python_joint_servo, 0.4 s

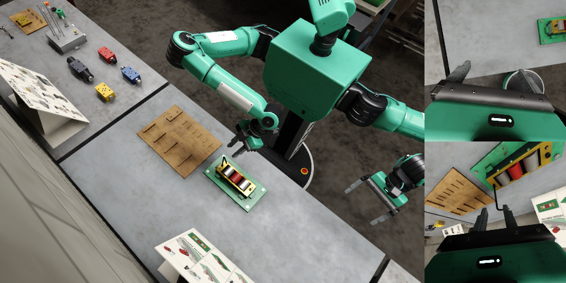R joints 111 12 -102 119 -100 97 -50, 483 -16 161, 49 -27 -83, 43 90 -4, 36. L joints 99 113 -78 141 -83 75 11, 358 440 195, 49 -15 -86, -31 -95 0, 110. Torso joints 599. Base. Camera 917 257 1084, -38 -33 -86, -69 72 2
right.servo_j([1.942, 0.214, -1.774, 2.082, -1.737, 1.700, -0.881])
right.gripper.move(0.036)
left.servo_j([1.729, 1.965, -1.365, 2.452, -1.445, 1.314, 0.198])
left.gripper.move(0.110)
torso.move(0.599)
base.move(0.000, 0.000, 0.000)

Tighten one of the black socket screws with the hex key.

right.servo_j([1.920, 0.291, -1.719, 1.998, -1.591, 1.631, -1.536])
